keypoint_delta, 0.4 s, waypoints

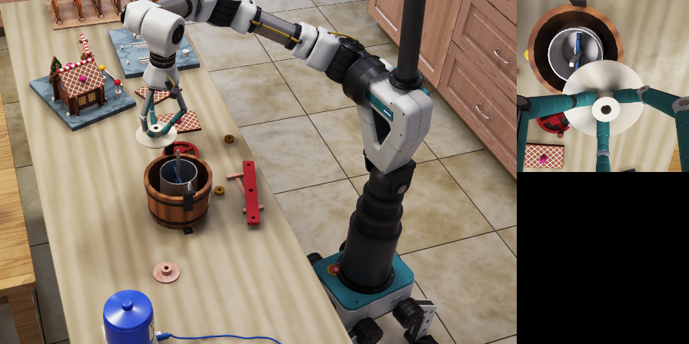R -178 1175 1414, -8 100 -2, -99 -8 7, 23, tips 0 -14 198, 16 11 199, -18 11 199. Base. Camera 1435, 4 68 73, 100 -6 0

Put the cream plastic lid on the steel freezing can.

R547511482502501504493499504t499523491i461483481m541481480 B500500500
